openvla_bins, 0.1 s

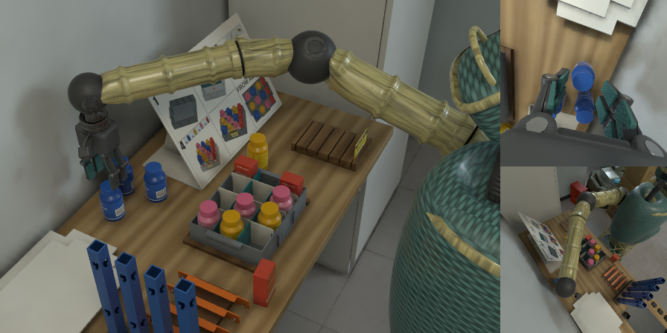R -335 17 1554, 1 74 67, -88 -31 36, 58. Base. Camera 1187, -1 -74 -67

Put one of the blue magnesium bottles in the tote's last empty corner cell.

128 134 131 128 128 128 133 128 128 128
